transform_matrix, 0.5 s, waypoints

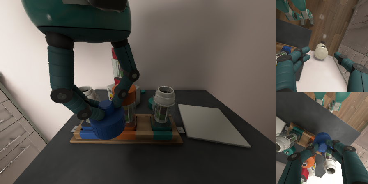R 320 -34 169, 0 1 -100, -19 98 1, 14, tips 0 -16 145, 12 16 146, -12 15 146. L 376 261 230, -7 4 -100, 15 99 3, 65, tips 0 41 145, 12 -40 147, -12 -40 147. Base. Head -22 30. Camera 192 -35 258, 80 -33 -50, -38 -92 0
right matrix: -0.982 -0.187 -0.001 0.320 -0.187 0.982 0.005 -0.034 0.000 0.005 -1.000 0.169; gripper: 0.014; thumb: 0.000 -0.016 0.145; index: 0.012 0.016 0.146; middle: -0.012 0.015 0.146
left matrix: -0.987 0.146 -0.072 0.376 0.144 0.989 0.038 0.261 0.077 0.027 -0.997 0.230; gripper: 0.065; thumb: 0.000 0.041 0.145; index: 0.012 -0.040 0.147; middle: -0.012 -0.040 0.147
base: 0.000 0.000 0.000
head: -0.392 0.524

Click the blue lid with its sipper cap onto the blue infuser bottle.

right matrix: -0.984 -0.178 -0.004 0.417 -0.178 0.984 0.005 0.008 0.003 0.005 -1.000 0.230; gripper: 0.000; thumb: 0.000 -0.006 0.141; index: 0.012 0.008 0.144; middle: -0.012 0.007 0.143
left gripper: 0.066; thumb: 0.000 0.042 0.145; index: 0.012 -0.041 0.147; middle: -0.012 -0.041 0.147
head: -0.390 0.525
